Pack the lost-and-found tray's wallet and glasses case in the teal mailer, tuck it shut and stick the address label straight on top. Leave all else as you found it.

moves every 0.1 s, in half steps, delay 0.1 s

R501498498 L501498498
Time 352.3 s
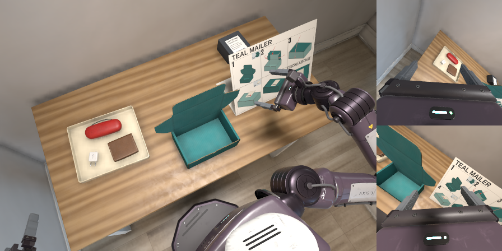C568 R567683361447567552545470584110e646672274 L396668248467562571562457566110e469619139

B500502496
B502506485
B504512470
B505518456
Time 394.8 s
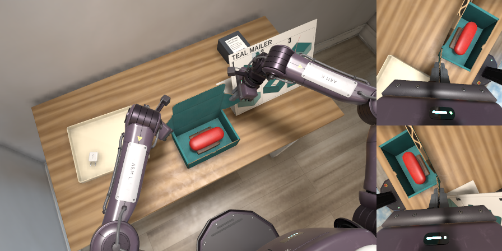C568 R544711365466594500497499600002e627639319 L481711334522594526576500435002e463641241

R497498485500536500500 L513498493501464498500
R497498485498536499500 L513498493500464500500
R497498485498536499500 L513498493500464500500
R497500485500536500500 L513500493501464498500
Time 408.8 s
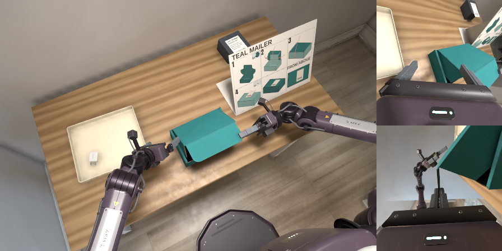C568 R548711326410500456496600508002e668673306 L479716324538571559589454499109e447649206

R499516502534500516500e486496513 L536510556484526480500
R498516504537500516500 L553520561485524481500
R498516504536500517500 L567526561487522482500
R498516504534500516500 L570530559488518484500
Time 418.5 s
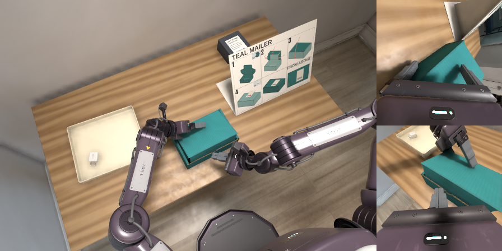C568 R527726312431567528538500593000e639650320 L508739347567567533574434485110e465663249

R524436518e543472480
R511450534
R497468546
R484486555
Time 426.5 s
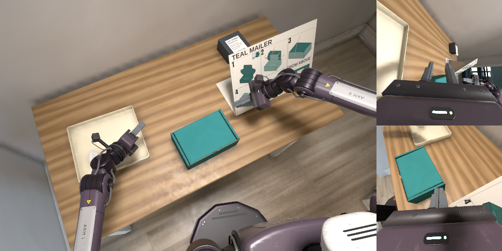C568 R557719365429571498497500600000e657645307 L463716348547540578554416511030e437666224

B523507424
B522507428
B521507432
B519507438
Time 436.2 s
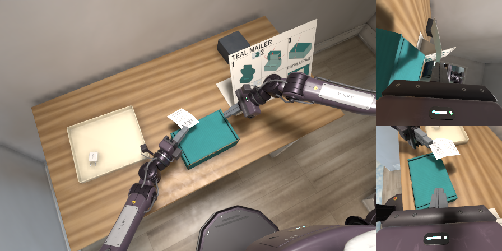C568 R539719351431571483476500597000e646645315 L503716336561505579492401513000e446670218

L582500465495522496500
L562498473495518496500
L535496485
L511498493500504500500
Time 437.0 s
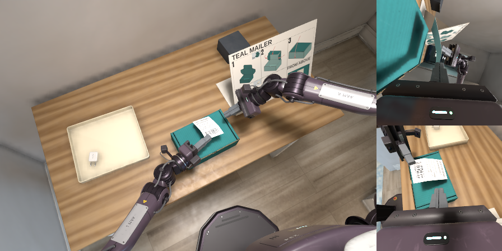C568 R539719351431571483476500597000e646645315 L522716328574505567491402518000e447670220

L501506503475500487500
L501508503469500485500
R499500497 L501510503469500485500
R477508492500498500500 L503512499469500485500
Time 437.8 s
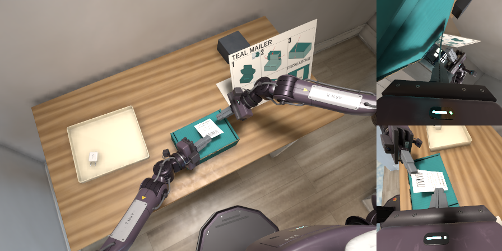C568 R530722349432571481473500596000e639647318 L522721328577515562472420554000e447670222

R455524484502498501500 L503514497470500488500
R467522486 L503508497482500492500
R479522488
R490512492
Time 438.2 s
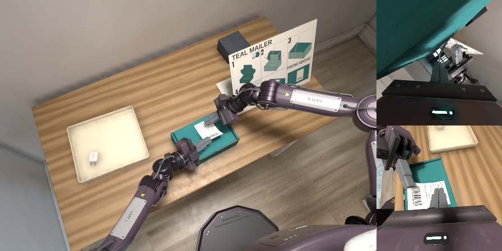C568 R519728346432571479471500596000e629651319 L523725328578520559465436568000e447670223

hold
hold
hold
hold
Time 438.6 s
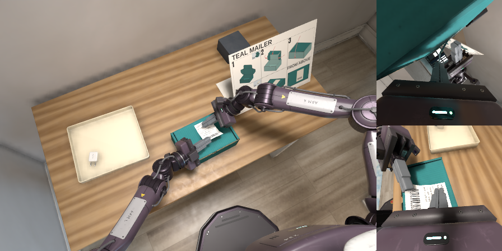C568 R518730345432571480471500596000e628653319 L523725328578520559465436568000e447670223

hold
R504498499
hold
hold
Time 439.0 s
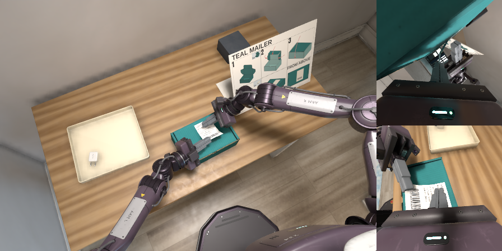C568 R518730345432571480471500596000e628653319 L522725328578520559465436568000e447670223

hold
R502508501500498500500
R501514503
R503516499
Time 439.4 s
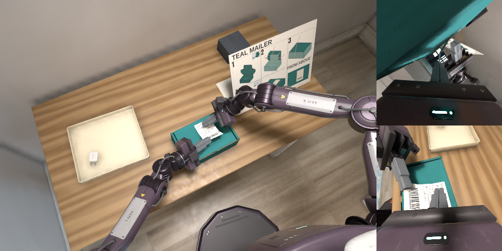C568 R518732345433571479470500595000e627653319 L523725328578520559465436568000e447670223

R503512497
R504510495 L503498499
R503508497
L503498499
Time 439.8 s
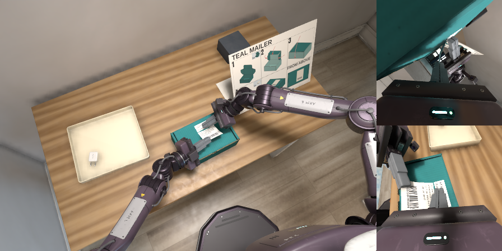C568 R518734345432571479470500595000e627654319 L522725328578520559465436568000e447670223

hold
hold
L502498501500500500512
hold
hold
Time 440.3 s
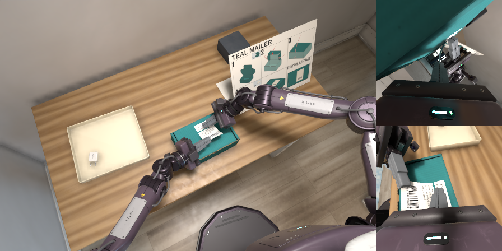C568 R518734345432570479470499595000e627655319 L522725328578520559465436568000e447670223

hold
hold
hold
hold
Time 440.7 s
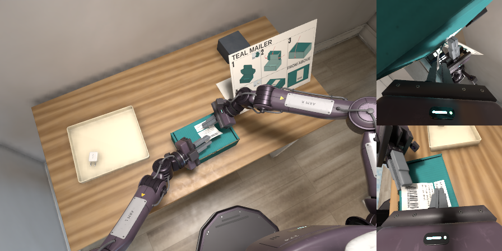C568 R518734345432570479470499595000e627655319 L522725328578520559465436568012e447670223

hold
L486494487
L470490475
L464488471
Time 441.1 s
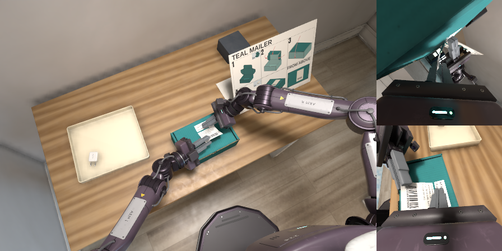C568 R518734345432570479470500595000e627655319 L520724327578520559465436568012e446669219

L464486469504502501500
L461478465513502506500
L456470462521500512500
L453464458527500514500
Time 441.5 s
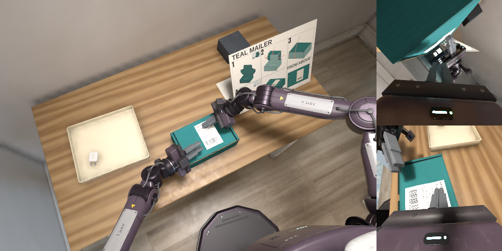C568 R518734345432570479470500595000e627655319 L512721320578519559467432565012e446668211

L454462457529500514500
R503498497 L455462457531500515500
R506490494 L457462458531500515500
R517490468 L462466462525500513500
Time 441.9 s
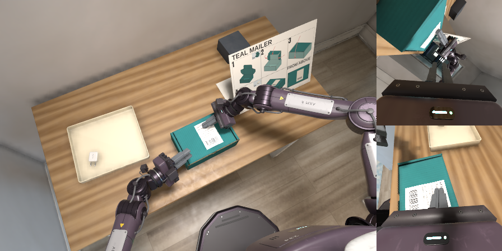C568 R518734345432571479470500595000e627655319 L502713311576514564475416549012e448666195

R529494447 L471472469520500511500e516502461
R525500458 L488484481513502506500e509506480
R512506485 L498492493
R501510498
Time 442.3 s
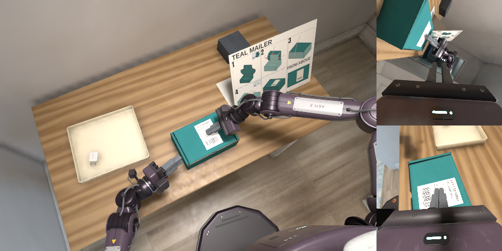C568 R522733337432571479470499596000e634653319 L495708305575510565482408535012e451666186

R500510500
L503500499
hold
hold
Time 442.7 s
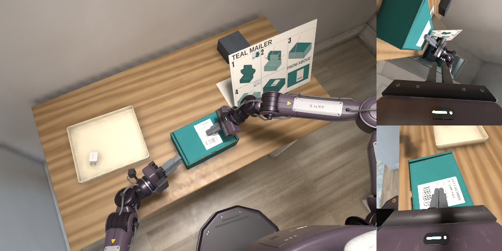C568 R522734337432571479470500595000e633653319 L495708305575510565482408535012e451666186

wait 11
R503496499
R506488494
R518488466
R530494445
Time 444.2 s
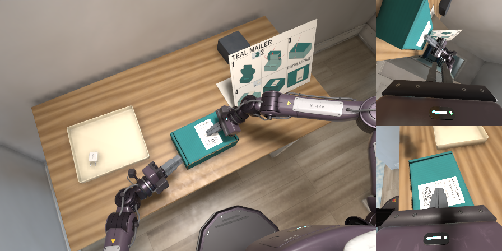C568 R522733337432571479470500595000e634653319 L495708305575510565482408535012e451666186

R525502458
R512506485
R501510496
R500510500
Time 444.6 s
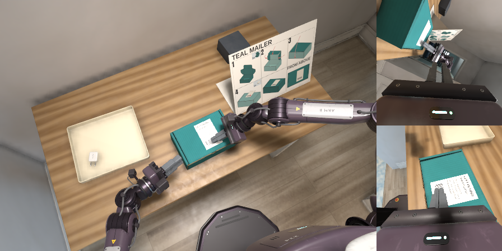C568 R526733329432571479470500596000e640652318 L495708305575510565482408535012e451666186

hold
hold
hold
hold
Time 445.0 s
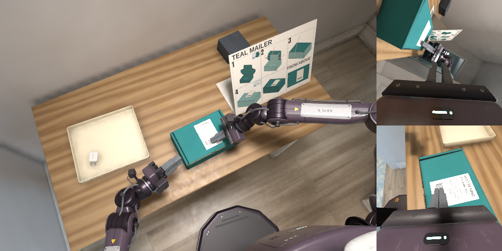C568 R526734329432571479470500595000e639653318 L495708305575510565482408535012e451666186

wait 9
R503500499
R503490499
R503482499
R503482497
hold
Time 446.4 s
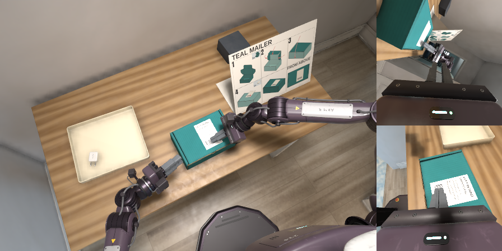C568 R526732329433571479470500595000e640652318 L495708305575510565482408535012e451666186

L503498499
hold
R502496501500500500540 L503498499500500500540
R503472499500500500540 L503498499500500500540
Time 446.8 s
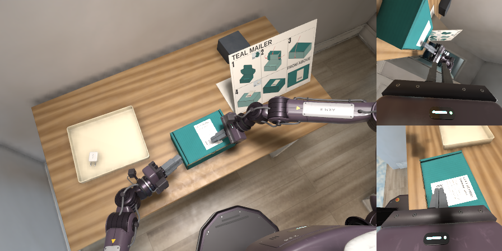C568 R526732329433571479470500595000e640651318 L495708305575510565482408535012e451666186

R508446501500500500540 L503498499500500500540
R530434504500500500540e530464487 L503498497500500500540
R552436507500500500540e549462481 L503498497500500500540
R571442514500500500540e559470476 L503498499499500502540
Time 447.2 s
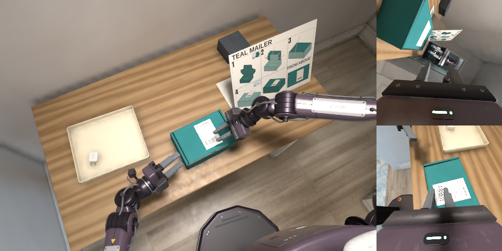C568 R530721330433571479470500596029e644646316 L495708305575510565482408535052e451666186

R581450515500500500540e562478473 L503498499499500502540
R583454516500500500540e561482470 L503498499502500501536
R580456515500498500540e557484469
R564462511500498500531
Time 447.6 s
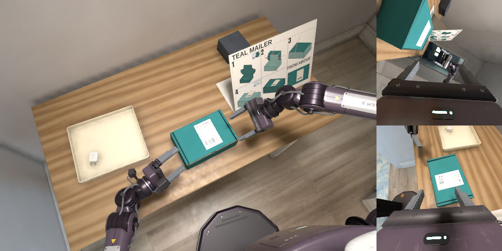C568 R547710334432571480471499596086e658640310 L495708305575510565482408535109e451666186

R548472508
R527486503
hold
R503498499
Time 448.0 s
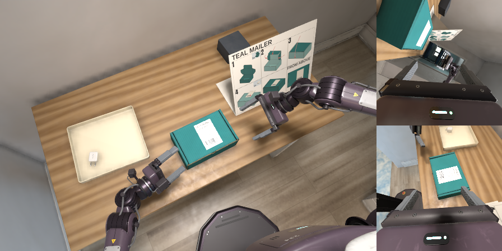C568 R555705335433571479470499595110e666639305 L495708305575510565482408535110e451666186

hold
hold
hold
hold
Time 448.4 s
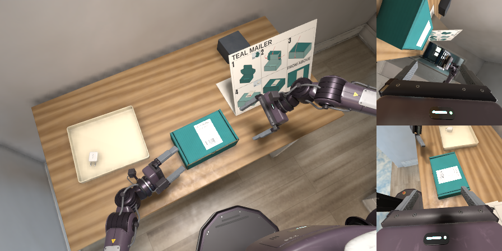C568 R555705335433571479470500595110e666638305 L495708305575510565482408535110e451666186

hold
hold
hold
hold
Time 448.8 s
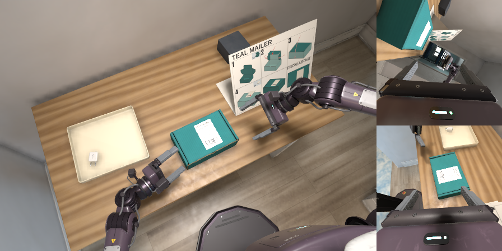C568 R555705335433571479470500595110e666638305 L495708305575510565482408535110e451666186

done
